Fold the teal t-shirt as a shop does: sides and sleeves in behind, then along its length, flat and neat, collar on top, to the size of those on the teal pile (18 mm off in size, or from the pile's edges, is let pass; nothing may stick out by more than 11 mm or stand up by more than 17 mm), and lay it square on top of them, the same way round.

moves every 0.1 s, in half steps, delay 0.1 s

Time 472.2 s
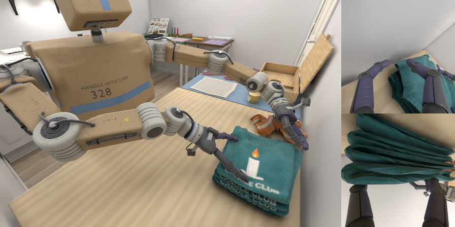C534 R552595332587547484518500598126t500425646i500574646e438562320 L606593341500531405420444482037t500527646i500474646e556556441

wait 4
Ri500500501
hold
Rt500500499
hold
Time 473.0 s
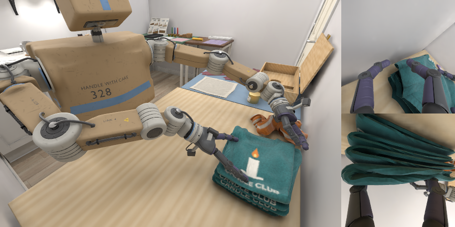C534 R552595331587547484518500598126t500426646i500574647e437562320 L605593341500531405420444482037t500527646i500474646e556556441

Ri500499500
L494496500
R498500500 L492498498
Rt500500501 L492498496
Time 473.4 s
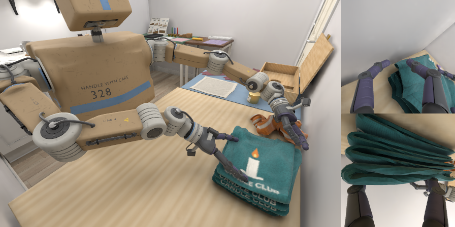C534 R552596331587547485518500598126t500425645i500574647e438562320 L605593341500531405420444482037t500527646i500474646e556556441

Ri500499500 L490498493
L489498489
L489498489500502500500
R496500500i500499500 L489498489
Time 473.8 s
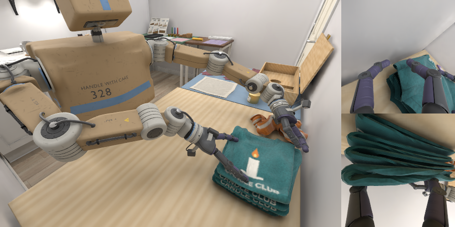C534 R552596331587547485518500598126t500425646i500574647e438562320 L604594338499531405420443482037t500527646i500474646e555557438

L487498487
L487498487
L487498487
L485496487
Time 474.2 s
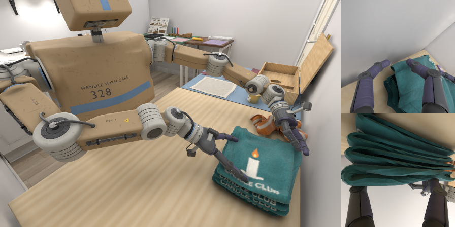C534 R552596331587547484518500598126t500425646i500574646e438562320 L603594335499531405419443482037t500527646i500474646e554557436

L483496485
L483496485
L483496485
R496500502t500501499 L481496485
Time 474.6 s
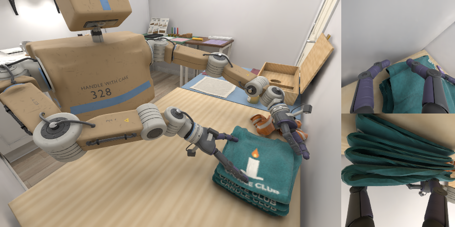C534 R552596331587547484518500598126t500425646i500574646e438562320 L600595332499531405419443482037t500527646i500474646e554557435

L481496485
Ri500498501 L483496485
L485496489
R496500500 L486496493
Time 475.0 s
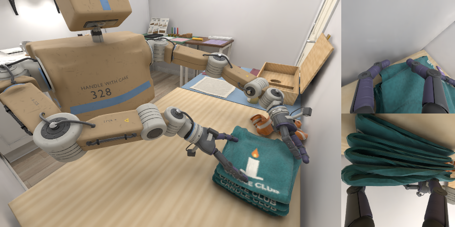C534 R552596332587547484518500598126t500426645i500574646e438562320 L597595328499531405419443482037t500527646i500474646e553557433

L486496495
Rt500500501 L486494497
L488494501
Rt500500501 L488496503
